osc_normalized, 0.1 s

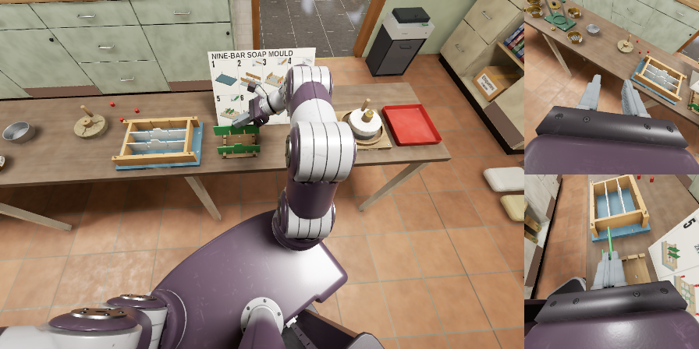R 496 -260 156, 41 72 -56, 87 -50 -1, 3. L 437 403 390, 82 -6 -57, -9 -100 -1, 39. Base. Camera -5 -36 766, 39 -26 -88, -56 -83 0

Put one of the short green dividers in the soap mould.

[0.037, 0.045, 0.005, 0.001, 0.003, -0.069, 1.00, 0.002, -0.003, 0.000, 0.000, 0.000, 0.000, 0.16, 0.000, 0.000, 0.000]
